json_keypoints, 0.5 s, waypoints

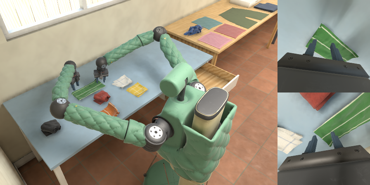R 817 -39 878, 22 -1 -97, 51 85 11, 47. L 923 136 877, 4 -4 -100, 33 -94 6, 47. Base. Camera -353 895 2031, 48 -58 -66, -78 -63 -1
{"right": {"points": [790.2, -37.5, 994.5, 800.0, -67.1, 873.9, 834.3, -10.3, 881.3]}, "left": {"points": [918.2, 141.2, 996.8, 933.9, 104.4, 878.9, 912.1, 167.3, 875.2]}, "base": [0.0, 0.0, 0.000]}

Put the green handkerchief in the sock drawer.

{"right": {"points": [806.1, -6.8, 989.2, 817.3, -45.7, 870.1, 829.8, 29.0, 871.0]}, "left": {"points": [965.3, 97.1, 988.6, 949.2, 59.4, 869.6, 953.9, 135.0, 869.1]}, "base": [-0.1, 0.0, 0.000]}
